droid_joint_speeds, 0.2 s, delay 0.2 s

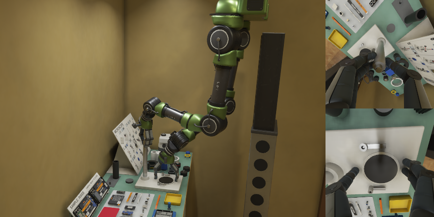R joints -52 2 66 -38 -42 -117, 370 73 816, -1 1 -100, -98 -19 0, 98, tips 0 -57 146, 12 58 147, -12 58 147. L joints -14 -2 104 15 -67 155, 485 96 1005, -3 3 -100, 80 -60 -4, 15, tips 0 18 144, 12 -15 146, -12 -12 146. Torso joints 832. Base. Camera -105 1579 1591, 31 -92 -23, -95 -32 3

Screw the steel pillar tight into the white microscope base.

[0.00, 0.00, 0.00, 0.00, 0.00, 0.00, 0.21, 0.000, 0.000, 0.000, 0.000, 0.000, 0.000, 0.000, 0.000, 0.000, 0.12, 0.16, -0.18, 0.54, -0.64, -1.22, 1.00, 0.000, -0.006, -0.005, 0.000, 0.010, -0.005, 0.000, 0.006, -0.005, 0.000, 0.000, 0.000, 0.00]
